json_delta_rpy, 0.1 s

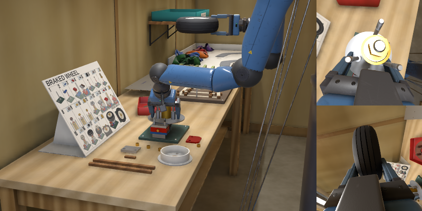R 334 -493 401, 100 5 0, 0 0 -100, 68. L 476 -30 86, 1 -53 -85, -100 -2 0, 92. Camera 179 1456 556, 21 -94 -28, -98 -21 -1

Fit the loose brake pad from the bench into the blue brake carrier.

{"right": {"grip": 0.61}, "left": {"position": {"x": 0.4, "y": 5.3, "z": 7.3}}}
